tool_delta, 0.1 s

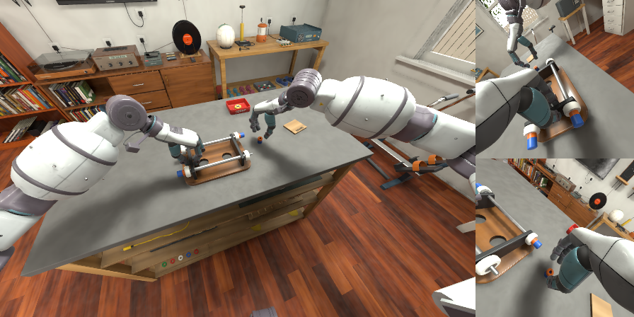R 102 443 533, -2 100 -2, -61 1 79, 40, tips 21 28 153, 33 88 154, 9 89 154. L -174 458 379, 0 100 0, -93 -1 -35, 7, tips 21 -43 153, 30 -70 154, 5 -72 154. Camera 519, 0 76 65, 100 0 0

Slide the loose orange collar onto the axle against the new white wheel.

R494505509500488495501t500500500i500500500m500500500 L500500500500500500493t502485495i500512496m500503499
